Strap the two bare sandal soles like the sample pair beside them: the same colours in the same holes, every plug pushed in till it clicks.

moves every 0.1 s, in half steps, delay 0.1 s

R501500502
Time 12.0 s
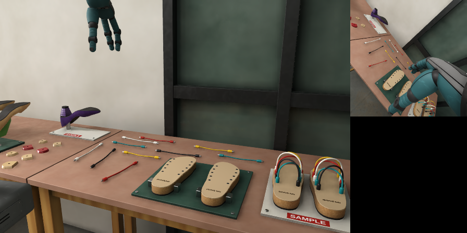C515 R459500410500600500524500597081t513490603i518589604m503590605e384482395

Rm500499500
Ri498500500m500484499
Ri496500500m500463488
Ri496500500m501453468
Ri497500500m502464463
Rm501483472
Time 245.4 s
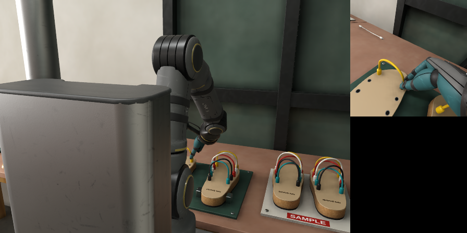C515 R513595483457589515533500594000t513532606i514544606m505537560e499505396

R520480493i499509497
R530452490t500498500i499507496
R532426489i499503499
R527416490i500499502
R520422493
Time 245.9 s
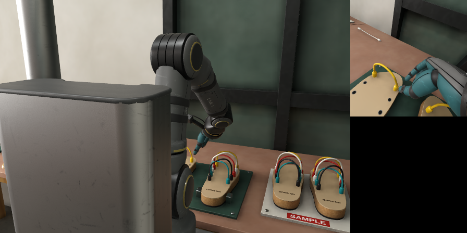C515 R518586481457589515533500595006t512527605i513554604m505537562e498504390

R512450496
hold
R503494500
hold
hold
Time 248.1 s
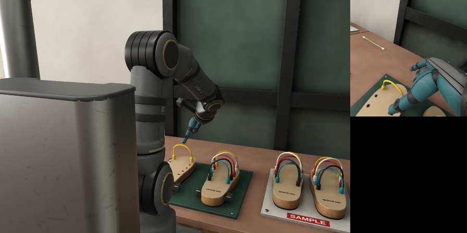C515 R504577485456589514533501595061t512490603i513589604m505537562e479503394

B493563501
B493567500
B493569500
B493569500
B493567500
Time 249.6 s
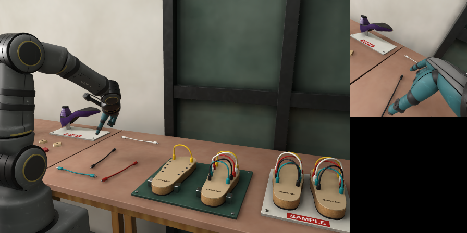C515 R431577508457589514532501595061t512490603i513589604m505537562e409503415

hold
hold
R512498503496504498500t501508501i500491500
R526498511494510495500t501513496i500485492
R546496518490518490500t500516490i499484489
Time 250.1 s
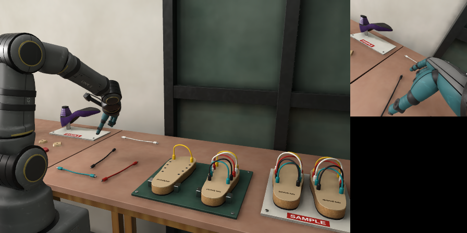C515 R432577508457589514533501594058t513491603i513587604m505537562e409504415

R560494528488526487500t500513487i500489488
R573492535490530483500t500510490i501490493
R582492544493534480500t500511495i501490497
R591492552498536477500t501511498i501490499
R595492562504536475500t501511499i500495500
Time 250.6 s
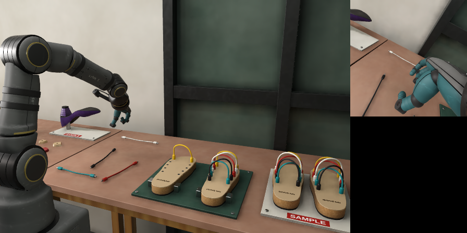C515 R447576516471595515552503585023t513514591i514563591m505537562e412505423

R597490575511536474500i501495500
R593490586520532473500t499498500i500499500
R584490600529528476500t500499499i501494498m500500498
R572492608538520477500t500498500i500498500m500499500
R553492612543512484500t501503500m500500501
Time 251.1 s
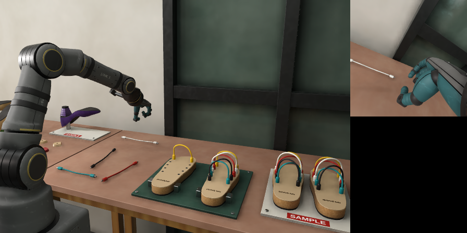C515 R467574535493595531570483569014t514520590i515556591m505537561e414512439

R534494607543504488500t500501500i500499500m500500501
R517494594539498496500t500507498i501493497m500500498
R505496581534492499500t500501500i500499500m500500501
R494496569531488505500t501505499i501496499m500500499
R485498561528486507500t500499501i499504502m500500501
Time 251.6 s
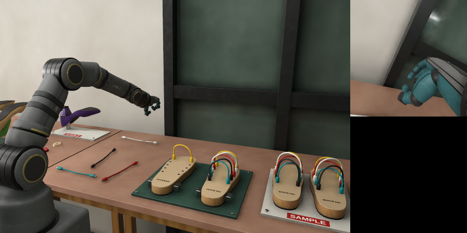C515 R473573555499584554570462561007t514524589i515551590m505536561e423520446

R479500555523484511500
R474504552521482512500m500500501
R467510549518478514500
R460518547516474518500i500501500
R449530545511470524500
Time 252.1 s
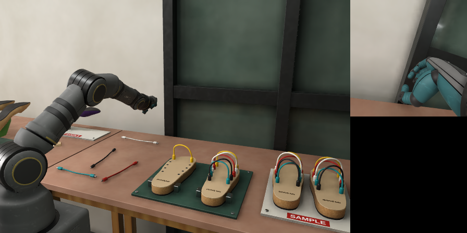C515 R466574569483572567564457563010t514524590i514555592m505536562e441533448

R440544539507466530500
R433564530497464537500
R427582519488462541500
R426600505476462542500
R432608493470466540500
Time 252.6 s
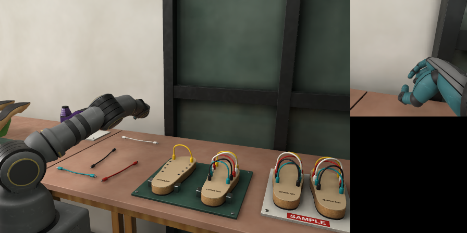C515 R453584576453565560557470577010t514524590i514556592m505536562e448549451

R449594485469476533500
R464572484472484523500
R479540488482492513500
hold
hold
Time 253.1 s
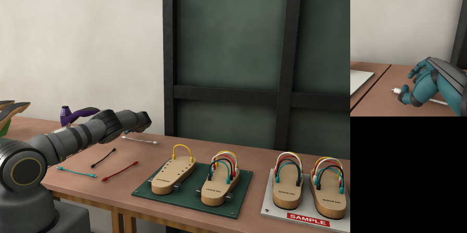C515 R441603573430562536545499589010t514524590i514556592m505536562e445560457

R502500499
hold
R498502501
R488512507500498500500
R477524512500496500500
R469532515500494500500
R472534513t500502500i500497500
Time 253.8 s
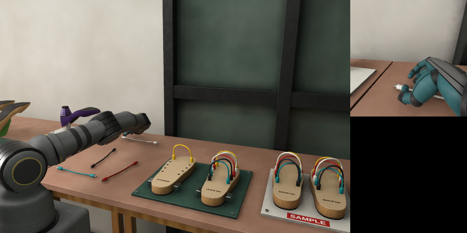C515 R439606574429562534544500590010t514524590i514556592m505536562e442564460

R480532510t501505500i501495500
R491526504
R497516502i500495500
Ri500495500
Rt500501500i501495500
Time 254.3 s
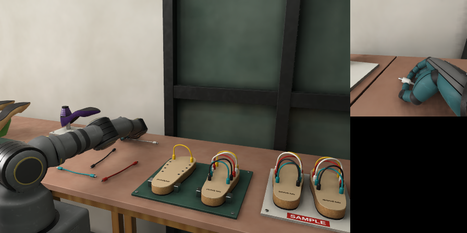C515 R435611576429562534543500590003t515528590i515551592m505536561e440567461

Rt499497500i500499500
Rt501506497i502492496m500501500
Rt502515492i503485490m500500498
Rt503520488i504481486m500500497
R499504498t503520488
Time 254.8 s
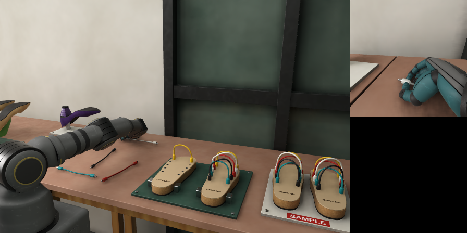C515 R435611576429562534543499590001t515528590i516547591m505536560e440567461

R499488498i504482487m500500497
R499470498
R499454498i505481486m500500497
R502450499t502517490i504484489m500500497
R502464499t502513493i503487492
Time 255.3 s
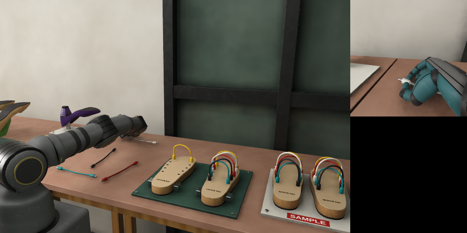C515 R435607576429562534543500590000t515529590i515547592m505537557e440564461

R500480500t501510495i502490494m500500498
Rm500501498
hold
hold
hold
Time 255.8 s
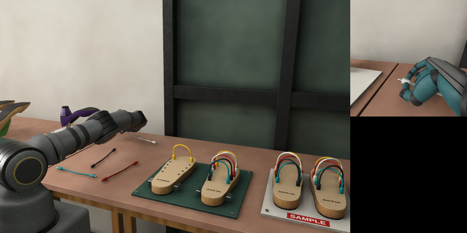C515 R435603576429562534543500590001t515529590i517547592m505537553e440562461

R502498499
hold
R503486498500500497500t502512493i501488492
R506468498500500490500t502513493i501487492
R509436496502500479500t502514493
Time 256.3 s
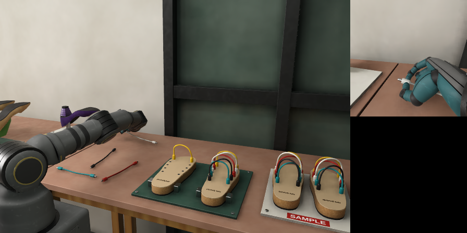C515 R435602576429562534543500590001t514529590i516547592m505538553e441560460

R514404492502500469500
R520384480504502462500
R530384463504502458500
R539396442502502456500
R546414424504502455500
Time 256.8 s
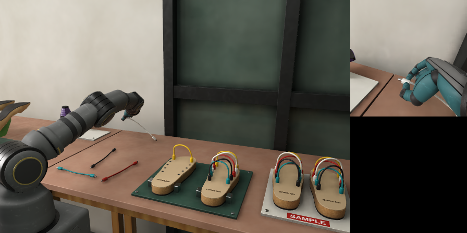C515 R440581572448577536542486590000t514529590i516547592m505538553e440539453

R550436409504502452500t503516490i503484489
R554460398504502448500t504519488i504482487
R556476394502500446500t504521486i505480485
R558484393502500446500t504523484i505479483
R558486393502502446500t504525481i506477480
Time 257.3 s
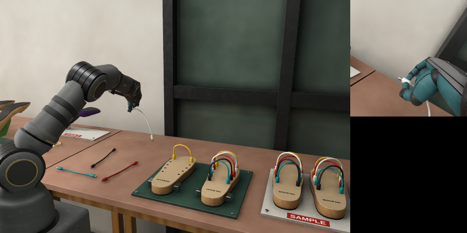C515 R452570554477589540536470588000t515529590i516546592m505538553e439521436

R557486391504502445500t504526480i506476479
R557486391503502443500
R558484390503502443500
R559484392504502445500
R559484392504502445500
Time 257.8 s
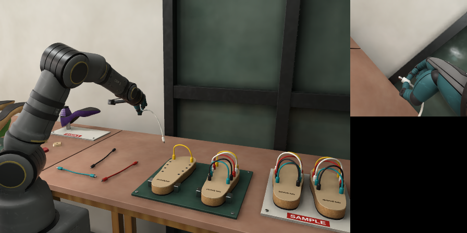C515 R466567530516589544520454586000t515530590i516546592m505538553e433510417

R560484393502502446500
R560484393502502449500
R562496395504502458500
R560514399502502469500e501508434
R556536407499500478500e518516444
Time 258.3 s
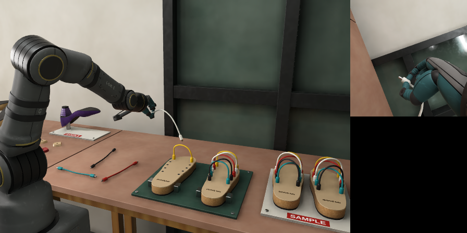C515 R480563507549574546501447584000t515530590i516546592m505538553e426507400

R549556419495500484500t503522484i505478482m500501499e525518459
R541570438486500478500t502519488i504481486m500501498e520510490
R530572456476500468500t502515491i504485489
R521570472465500456500
R518564477460502450500t502518489i504482487m500500501
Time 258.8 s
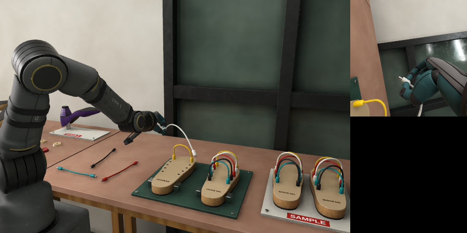C515 R491575490562566542491452587000t515530591i516546592m505538551e430509394

R516564481460502450500t503521486i505481484
R514562482464502454500t503523484i505479482
R511558487472500466500
R507546492485500479500t503520487i505481485
R503530498493500490500t502516490i504484489m500500499
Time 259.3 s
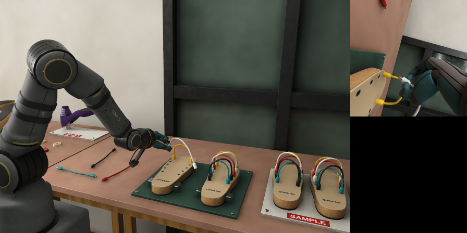C515 R495588485583549526480482596000t515529590i516546592m505538552e433509404

R502516499t501513493i503487492
Rm500499500
hold
hold
hold
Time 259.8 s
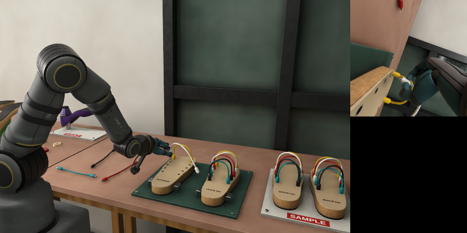C515 R495592485585546525479486597000t515529591i516546592m505538552e437511405

hold
hold
hold
hold
hold
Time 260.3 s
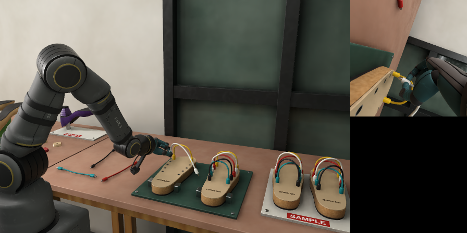C515 R495592485585546525479486597000t515529591i516546592m505537552e437511405

hold
hold
hold
hold
hold
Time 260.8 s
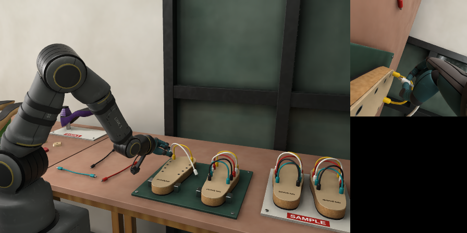C515 R495592485585546525479486597000t515529591i516546592m505537552e437511405

R500506503494500495500
R501512504486500491500
R501518504479500485500
R501520504478500484500
R501518504484500489500
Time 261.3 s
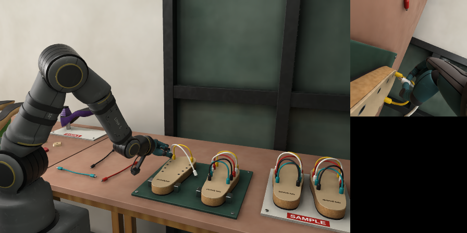C515 R495594485587544522479493597000t515529591i516546592m505537552e437511407

R500516503
R500514500
R502512499
R502510499t502515492i503486490
Rt503517490i504484488m500500501
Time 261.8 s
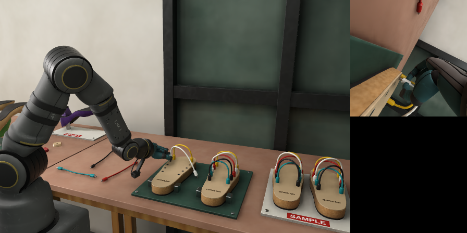C515 R495597485589540520478500598000t514529591i516546592m505537552e439512410

Rt504520488i505482486
Rt504522485i505480483
Rt505524483i506478481
Rt505526480i506477478
hold
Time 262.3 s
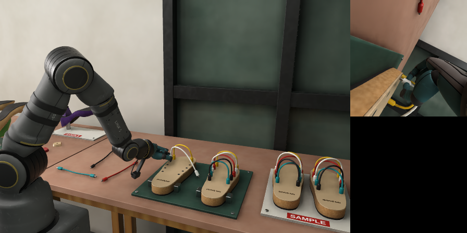C515 R495597485589540519479500598000t514529590i516546592m505537553e439513410

R502506499
R503508500
R503512500
R502518499
R502520499e520514497
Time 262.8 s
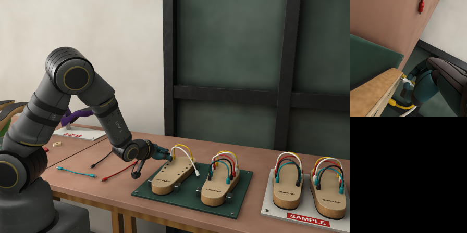C515 R495598486589540519479500598000t513530590i516546592m505537553e440513410

R502524499e522516496
R500524497e520514497
Re514510499
hold
Rt510523483i506476479
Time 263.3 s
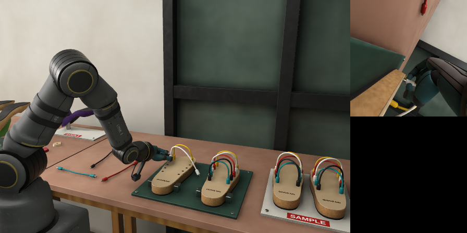C515 R495599486590540520479500598000t508532589i516546592m505538553e442514409

hold
hold
hold
hold
R502506499t509518488i505480485
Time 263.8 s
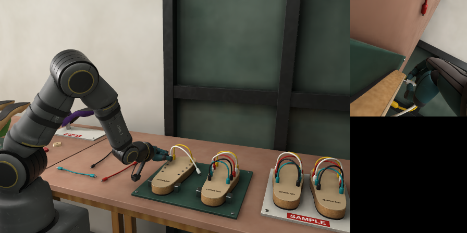C515 R495600486590540520479500598000t507532589i516546592m505538553e442515409

R500500500t503507497i501492496
R501498502t500499500i500500501
R500498500t500499500i500501500
R494496499t500499500i500502500
R485490496t500498500i500502499
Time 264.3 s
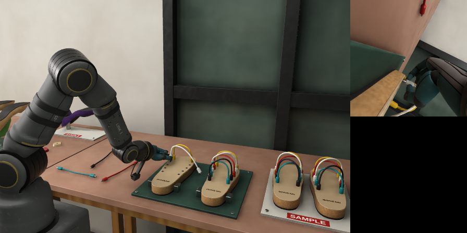C515 R495599486589541519479500598000t507530589i515548593m505538553e441514409

R472478496501504504500t502495500i500506499m500500501
R465464493502508509500t504494501i499507499m500499505
R469448495503516520500t505496501m500500505
R478438497504522529500t505498501m500500505
R487442499504524529500t504499501m500500505
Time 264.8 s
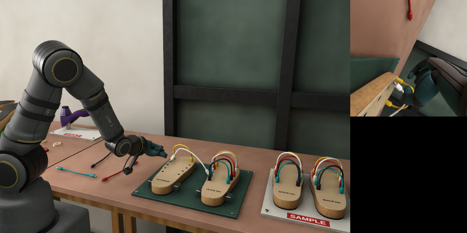C515 R489592484587547515485498599009t511524590i514555591m505537557e425506410

R493454500503520525500
R497474502m500500503
hold
Rm500500501
hold
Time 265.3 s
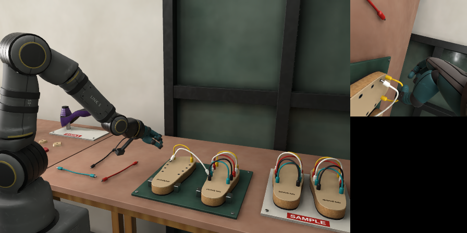C515 R487585484581558507496495600010t514523591i514556591m505537562e415504412

hold
Rt501500501i500501502
Rt501494507i499507509
Rt500482513i498520513
Rt501473512i499527510
R500498500t499474506i500524503
Rt498482500i500514499
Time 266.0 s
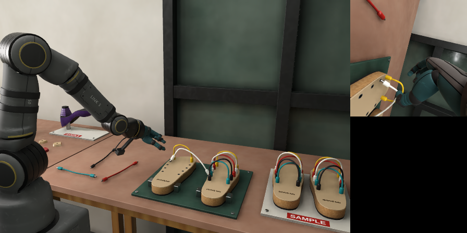C515 R487585484581558507496495600043t515503604i512580605m505537562e415503412

Ri500506499
hold
hold
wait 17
R503500500t500501501i500499500
R510498500503502500500t500511502i500494502
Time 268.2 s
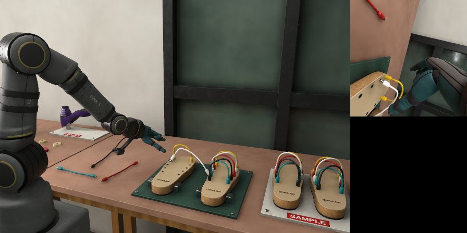C515 R487585484581558507496495600060t513490603i513589604m505537562e414503412

R519494499507504502500t500517501i500489501
R534488495511508504500i500485501
R544484492516510508500t500510500
R552480489517512513500t500510500i500489500
R553478488516512515500t500514500i500488500
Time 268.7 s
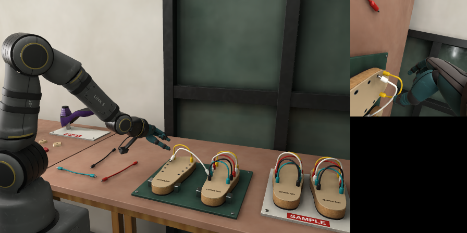C515 R492583484580560507500489599036t513506604i513574605m505537562e417504411

R553480488513512521500t500513500i500488500
R553482488511514522500t500510500i500488500
R553488488509516526500t500503500i500494500
R553492488507518527500t501511497i502487497m500500499
R554500485505518531500t500501500i500497500m500500501
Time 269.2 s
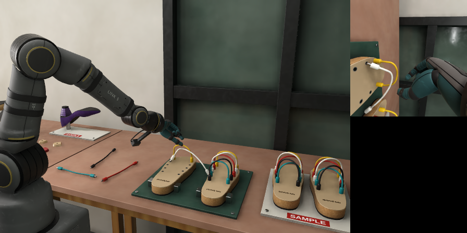C515 R504580481569572505514480597013t513521605i513557606m505537562e424506407

R554506485504520532500t500503499i500496499m499500500
R553514484501522534500t502518494i503482493m500500498
R550518483498524534500t500499501i500500501m500501500
R547524483496528535500t500507498i500494498m501500500
R547528483495530534500t499492502i498510503m500500501
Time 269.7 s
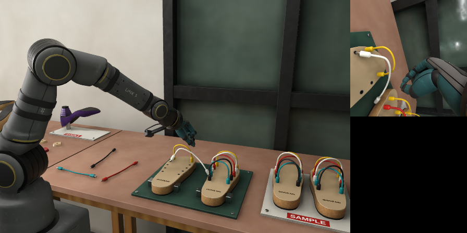C515 R515582477549587496534485593000t514531603i516546604m505537561e432509410

R547532483492534533500i498506501
R546536481491534532500t499494502i498507502
R537542486491530524500
R524546489493522518500
R512542493
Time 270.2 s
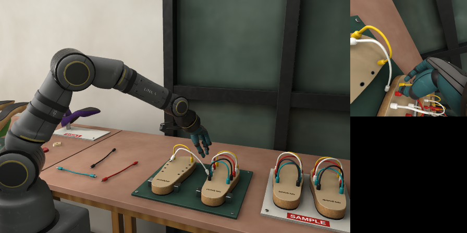C515 R523590473526595483555500583007t513526604i513553605m505537562e439514418

R505532496
R502518499
hold
R500502500500500500500
hold
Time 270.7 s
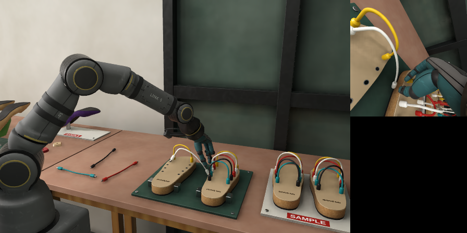C515 R525596472521596480559504580007t512525605i513553605m505537562e442516421

hold
R498508501
R497518502
R495526504
R494524505t500504500i500497500
R492520506t500506500i500495500
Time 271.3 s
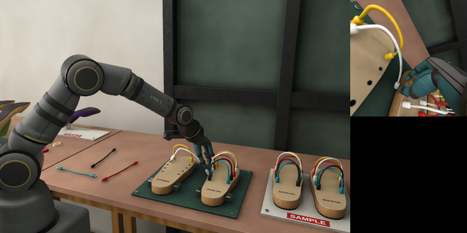C515 R524599472521596480559504580007t512525605i513553605m505537562e442517421

R490514507
R494510505t500505500i500495500
Rt500505500i501495500
Rt500505500i501495500
Rt500505500i501494499
